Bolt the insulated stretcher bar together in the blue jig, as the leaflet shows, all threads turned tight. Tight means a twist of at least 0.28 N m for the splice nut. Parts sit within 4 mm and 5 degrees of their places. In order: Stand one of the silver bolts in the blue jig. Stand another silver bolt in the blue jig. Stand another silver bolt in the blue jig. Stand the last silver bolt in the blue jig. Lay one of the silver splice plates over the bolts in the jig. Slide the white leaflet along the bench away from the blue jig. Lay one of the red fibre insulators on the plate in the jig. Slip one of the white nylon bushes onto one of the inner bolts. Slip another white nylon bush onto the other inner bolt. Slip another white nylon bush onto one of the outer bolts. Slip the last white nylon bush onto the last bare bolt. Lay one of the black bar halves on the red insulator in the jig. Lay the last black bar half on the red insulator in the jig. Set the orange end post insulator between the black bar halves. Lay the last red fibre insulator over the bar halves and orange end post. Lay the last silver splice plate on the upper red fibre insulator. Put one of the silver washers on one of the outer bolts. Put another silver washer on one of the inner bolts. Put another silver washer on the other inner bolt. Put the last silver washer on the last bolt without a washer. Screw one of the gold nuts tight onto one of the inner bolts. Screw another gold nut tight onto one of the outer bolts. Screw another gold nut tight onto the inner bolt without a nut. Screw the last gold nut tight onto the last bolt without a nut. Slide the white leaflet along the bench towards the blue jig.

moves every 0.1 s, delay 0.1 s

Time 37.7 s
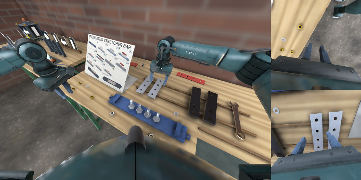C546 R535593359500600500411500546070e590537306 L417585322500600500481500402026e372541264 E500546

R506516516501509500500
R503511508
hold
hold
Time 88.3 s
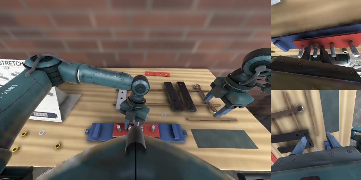C546 R583585305499600501499501400068e634540251 L494605289482591463590500457030e431542311 E500546

hold
L500490500
L500478500
L500469500
L500464500
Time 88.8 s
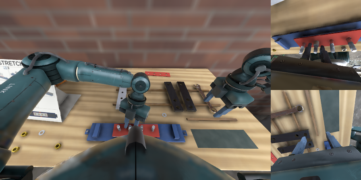C546 R583585305499600501499501400068e634540251 L494597289482591463590500456030e430538311 E500546

L500469500
L500479500
L500490500
L500497500
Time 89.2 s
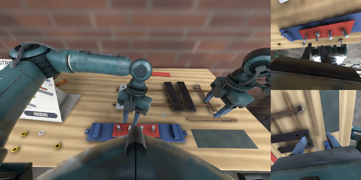C546 R583585305499600501499501400068e634540251 L495587289482591463590500456030e430533311 E500546

hold
L500500500
B500500501
B499501506
B496503516
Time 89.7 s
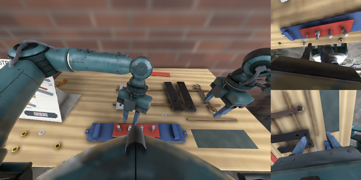C546 R582585305499600501499501400068e634540250 L495587289482591463590500457030e430533311 E500546

B494504527
B491506539
B489507549
B487508558
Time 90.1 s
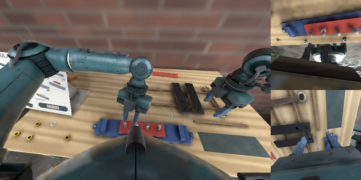C546 R582585305499600501499501400068e634540250 L495587289482591462590500457030e430533311 E500546

B485509565
B484510570
B483510574
B483510576
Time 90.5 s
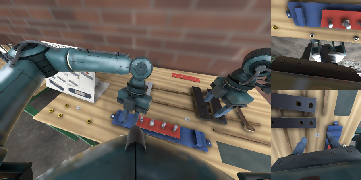C546 R583585305499600501499501400068e634540251 L495587289482591463590500457030e430533311 E500546

B482511578
B483511577
B483510575
B485509569
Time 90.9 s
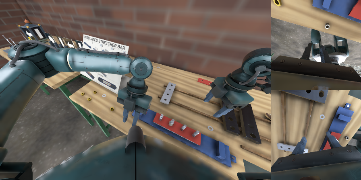C546 R583585305499600501499501400068e635540251 L495587289482591463590500457030e430533311 E500546

B486509563
B488508554
B489507547
B492505537
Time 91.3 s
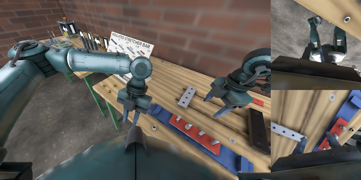C546 R583585305499600501499501400068e635540249 L495587289482591463590500457030e432533313 E500546

B495503525
B497502513
B499500506
B501499510
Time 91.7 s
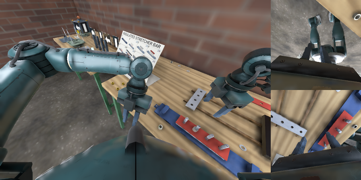C546 R583585306499600501499501400068e634540251 L495587289482591463590500457030e430533311 E500546

B503498520
B504496533
B505495543
B506494553
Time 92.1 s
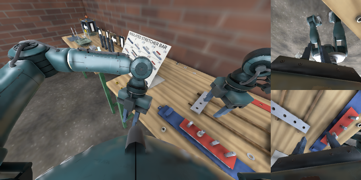C546 R583585306499600501499501400068e634540251 L495587289482591463590500457030e430533311 E500546

B507493561
B508493568
B509492573
B510492576
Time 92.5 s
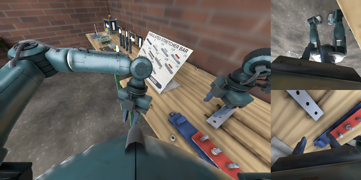C546 R583585306499600501499501400068e634540251 L495587289482591463590500457030e430533311 E500546

B510492578
B509492577
B508492574
B508492572
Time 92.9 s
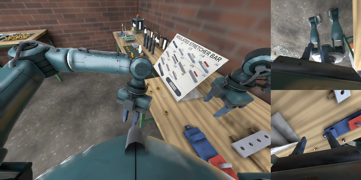C546 R583585305499600501499501400068e634540251 L495587289482591463590500457030e430533311 E500546

B508492566
B508493558
B506495549
B505496540
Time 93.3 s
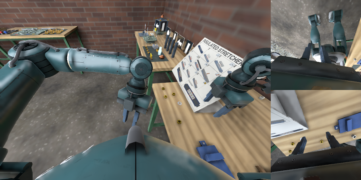C546 R582585305499600501499501400068e634540250 L495587289482591462590500457030e430533311 E500546

B503497530
B502498518
hold
hold
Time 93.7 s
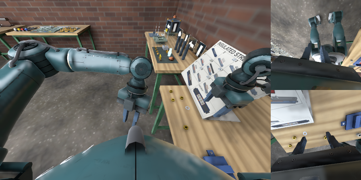C546 R583585305499600501499501400068e634540251 L495587289482591463590500457030e430533311 E500546

R501500498500500500472 B500500500
R508500490500501499500
R517500480500501498500
R527500470500502497500
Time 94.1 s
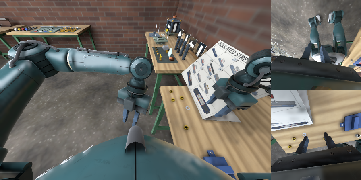C546 R588585299501600501498501400040e635539244 L495587289482591462590500457030e430533311 E500546

R534501465500502496500
R538501466500502496500
R541501468499503495500
R545501471499503495500e489494449
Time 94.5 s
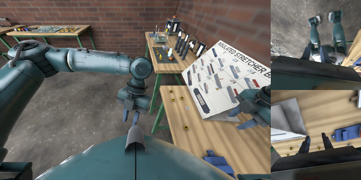C546 R603585287507600501494501400040e634534220 L495587289482591462590500457030e430533311 E500546

R547500475499503495500
R548500479499503495500
R550501482499503495500
R550501485499503495500
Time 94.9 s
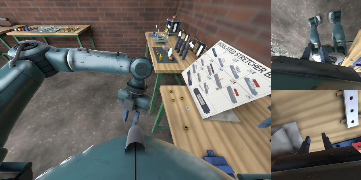C546 R627586277515599500489501401040e629531203 L495586289482591462590500457030e430533311 E500546

R552500487499503494500e493498486
R552500490499503494500e496500491
R552500492500503495500e498499497
R552501495500503495500e501499503
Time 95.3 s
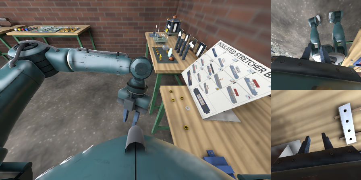C546 R647586273522598498485501401040e626531199 L495587289482591463590500457030e430533311 E500546

R553501497499503495500e504500508
R552500499499503494500e506501512
R552500499499503494500e506501512
R552500499499503495500e507502515
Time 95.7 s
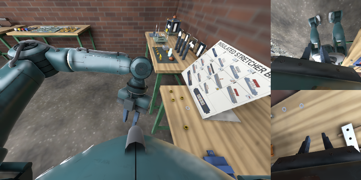C546 R670586272529596496481501402040e629531203 L495586289482591463590500457030e430533311 E500546

R553500499499503495500e508501519
R553500500499503495500e508502521
R552500500499502494500e509505524
R552500500499502494500e509506527
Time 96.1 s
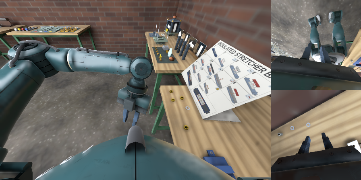C546 R696586271536593492476501403040e632532212 L495586289482591463590500457030e430532311 E500546

R549500501499503495500e507507528
R539500501500502496500
R528500502500501497500
R514500501500501498500
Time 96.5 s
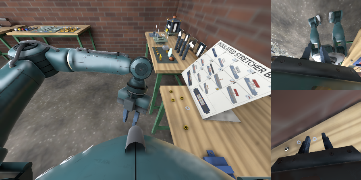C546 R712586270540591490473501404040e635535223 L495587289482591463590500457030e430533311 E500546

R504500502
hold
hold
hold
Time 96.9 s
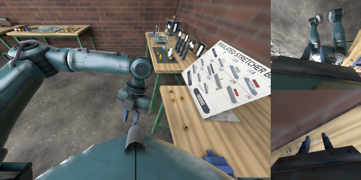C546 R712586271541591490473502404040e635535224 L495587289482591463590500457030e430533311 E500546

hold
B503500500
B513500500
B528500500
B542500500
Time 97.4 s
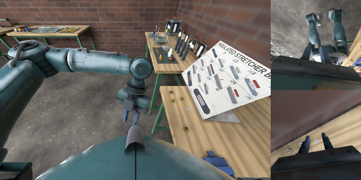C546 R712586271541591491473502404040e635535227 L495587290482591463590500457030e430533314 E500546

B551500501
B557501501
B559501501
R500500500 B558500500
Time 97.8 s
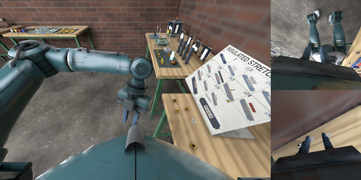C546 R712586271541591490473502404040e635535224 L495587289482591463590500457030e430533311 E500546

B551500500
B542500500
B529500501
B514500500
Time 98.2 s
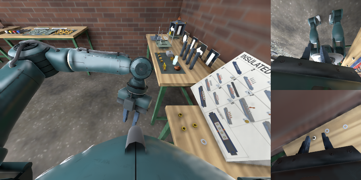C546 R712586271541591490473501404040e635535224 L495587289482591462590500457030e430533311 E500546

hold
hold
hold
hold
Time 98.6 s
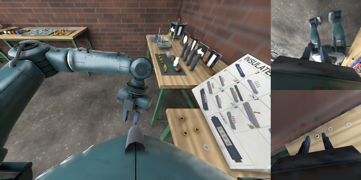C546 R712586271541591490473502404040e635535224 L495587289482591463590500457030e430533311 E500546

hold
hold
R500508500
R500517501
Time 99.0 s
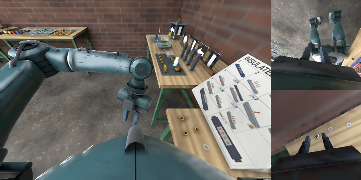C546 R712587271541591490473502404040e635535224 L495587289482591463590500457030e430533311 E500546

R501525501
R500528501
R500524501
R500517501
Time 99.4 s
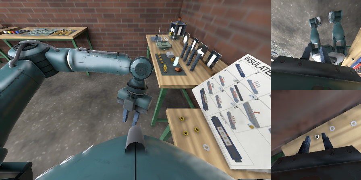C546 R712599271541591490473501404040e635536226 L495587289482591463590500457030e430533311 E500546

R500508501
R500502500
hold
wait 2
R500508500
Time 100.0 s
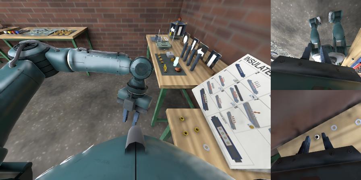C546 R712601271541591490473502404040e635536227 L495587289482591463590500457030e430533311 E500546

R499516501
R499520501
R499520500
R500518500
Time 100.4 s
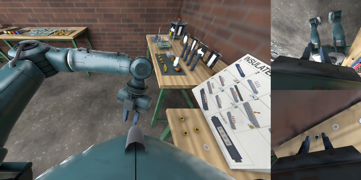C546 R712609271541591490473502404040e636537229 L495587289482591463590500457030e430533311 E500546

R500515500
R500508500
hold
hold
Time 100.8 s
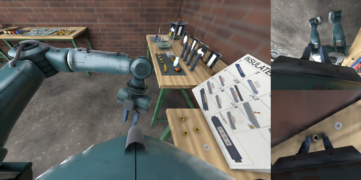C546 R712613271540591490473502404040e636537231 L495587289482591463590500457030e430533311 E500546

R500500501500500500460
hold
R500500500
hold
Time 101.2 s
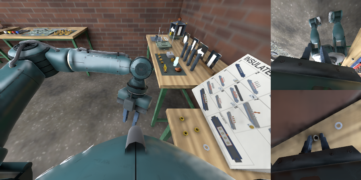C546 R712613272540591490473502404019e636538231 L495587289482591463590500457030e430533311 E500546

hold
hold
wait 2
R500490500
R500479500
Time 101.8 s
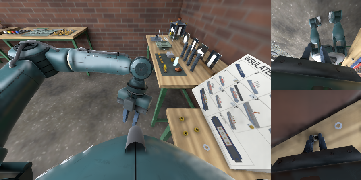C546 R712610272541591490473502404018e636537230 L495587289482591463590500457030e430533311 E500546

R500468500
R500462500
R500459500e499498490
R500461500e498500492
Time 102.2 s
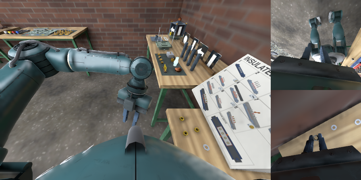C546 R712593272541591491473502404018e635535226 L495587289482591463590500457030e430533311 E500546

R500470500
R500480499
R501490500
hold
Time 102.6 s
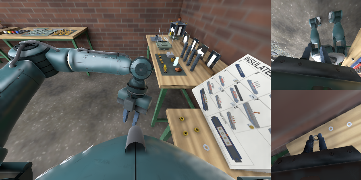C546 R712585271541591490473502404018e635535225 L495587289482591463590500457030e430533311 E500546

hold
R500500500
B499500499
B493501494
B482502485
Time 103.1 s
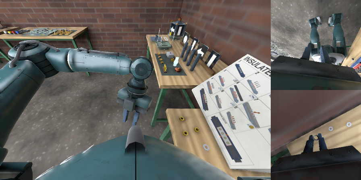C546 R712585271541591490473501404018e635535223 L495587289482591462590500457030e430533311 E500546

B469504474
B458506463
B449507456
B443508450
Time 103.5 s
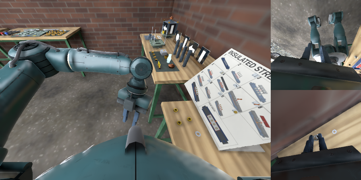C546 R712586271541591490473501404018e635535219 L495587289482591462590500457030e431533309 E500546

B438510446
B438510445
B439509447
B444508451
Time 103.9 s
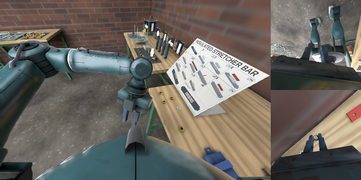C546 R712585271541591490473502404018e635535225 L495587289482591463590500457030e430533311 E500546

B451507457
B460506464
B471504475
B483503485
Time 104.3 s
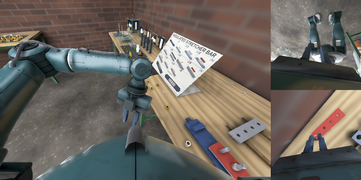C546 R712585272541591491473502404018e635535225 L495587289482591463590500456030e430533312 E500546

B494500494
B496495494
B491489487
B483484479
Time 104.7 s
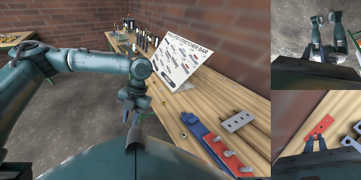C546 R712585271541591490473501404018e636535223 L495587289482591462590499457030e432533310 E500546

B476479471
B471474465
B467471460
B464468457
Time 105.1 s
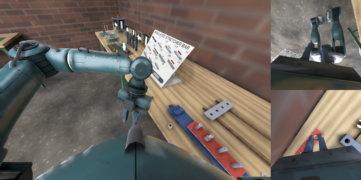C546 R712585271541591490473501404018e635535224 L495587289482591462590500457030e430533311 E500546

B462467455
B462467454
B462467454
B464468456
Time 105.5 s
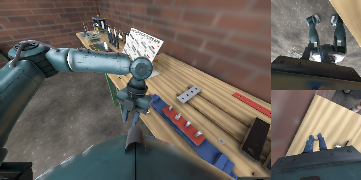C546 R712585271541591490473502404018e637535220 L495587289482591462590500457030e434533310 E500546

B467471459
B471474463
B476478470
B481482477
